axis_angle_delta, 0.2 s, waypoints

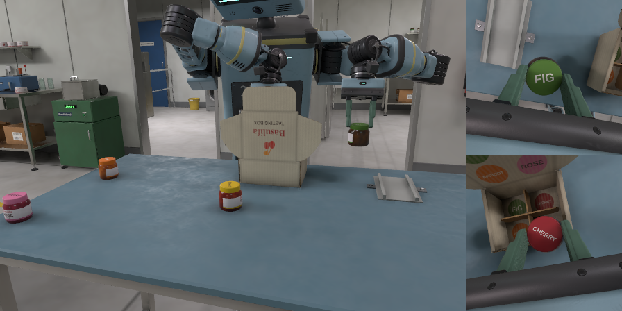R 377 -18 153, 51 -14 -85, -25 -97 1, 47. L 450 242 160, 35 -11 -93, -26 -97 1, 48. Base. Camera 1433 -60 355, -96 -5 -28, -5 100 -3

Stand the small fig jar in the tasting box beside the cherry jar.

right position: 0.0 0.0 0.0; rotation: -0.79 0.60 0.14 0.1; gripper: 3.8
left position: 0.0 0.0 -0.1; rotation: 0.26 0.96 -0.08 0.2; gripper: 3.8
base: 0.0 0.0 0.0
